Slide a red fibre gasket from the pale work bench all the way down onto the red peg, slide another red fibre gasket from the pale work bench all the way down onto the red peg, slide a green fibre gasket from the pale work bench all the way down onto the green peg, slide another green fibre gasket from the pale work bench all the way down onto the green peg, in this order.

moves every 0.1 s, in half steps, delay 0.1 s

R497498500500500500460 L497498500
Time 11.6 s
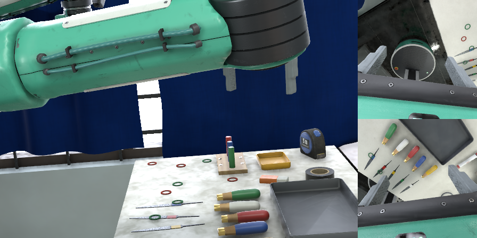C514 R532556512500600499581500441110e521515421 L441552596500600500581500442110e352517616

R495502506500500500460
R492508516500500500460
R491518534500500500460
R488528552500500500470
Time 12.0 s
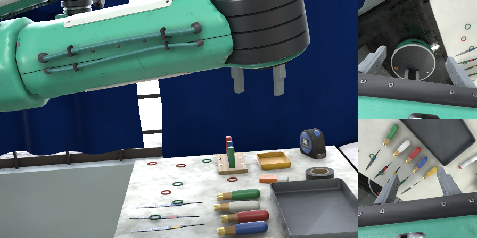C514 R531558514499600499581500441070e522515423 L441552596500600500581500442110e352517616

R483538569
R481546580
R480552585501500498500
R479554586
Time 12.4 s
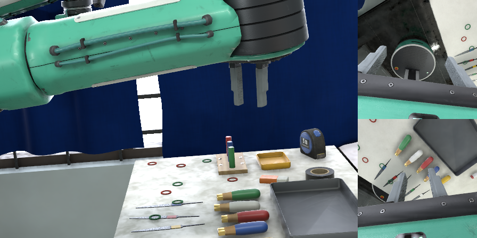C514 R528568530499600499581500441040e524515436 L441552596500600500581500442110e352517616

R479556583e502508587
R480560582e499514584
R481564580e495520589
R483566579
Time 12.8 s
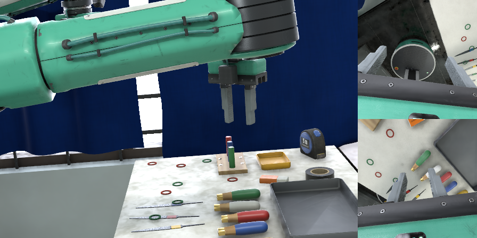C514 R524581548499600499581500441040e525518454 L441552596500600500581500442110e352516616

R484570574
R484574567
R487576557 L497498497
R489572545
